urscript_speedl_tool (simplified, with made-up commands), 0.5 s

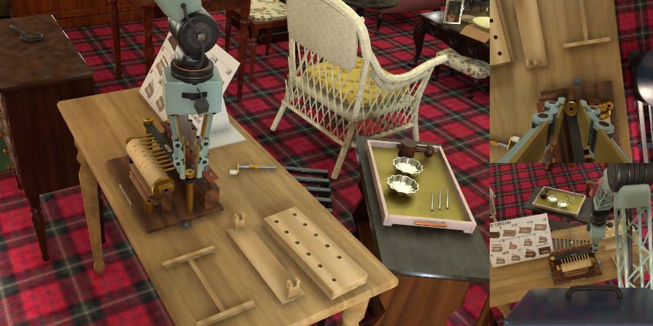R -80 718 1009, -1 100 0, -98 -1 -22, 25. Camera 1648, 4 57 82, 100 -7 0

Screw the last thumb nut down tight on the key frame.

speedl(in_tool([0.001, 0.001, 0.002, 0.01, 0.00, 1.55]), a=5)
rq_move(227)
